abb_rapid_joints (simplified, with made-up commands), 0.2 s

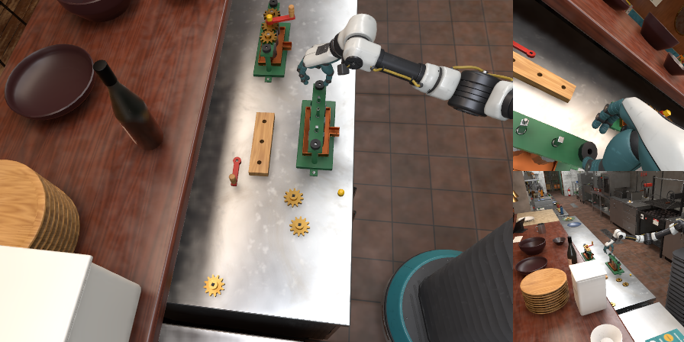R joints 36 47 67 36 -71 3, 529 -615 141, 0 -1 -100, 94 -34 0, 43, tips 15 16 124, 24 74 126, 7 74 126, -10 40 66, -21 39 59. Torso joints 410. Base. Camera 640 140 1078, 8 -45 -89, -99 4 -11
MoveAbsJ [35.9,46.5,66.8,36.3,-71.0,2.5], v10, fine, tool0;
g_MoveTo 42.7;
Set_thumb [15.1,16.4,124.4];
Set_index [23.8,74.1,125.5];
Set_middle [6.7,74.2,125.6];
Set_ring [-9.9,40.0,65.8];
Set_little [-21.4,38.8,59.2];
Set_torso [410.3];
Set_base [0.0,0.0,0.0];

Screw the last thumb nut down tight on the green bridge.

MoveAbsJ [30.9,48.5,70.5,38.9,-69.8,5.0], v100, fine, tool0;
g_MoveTo 38.8;
Set_thumb [15.1,20.0,124.4];
Set_index [23.8,73.2,125.6];
Set_middle [6.7,73.0,125.7];
Set_ring [-9.9,40.0,65.7];
Set_little [-21.0,38.8,58.7];
Set_base [0.1,0.1,0.0];
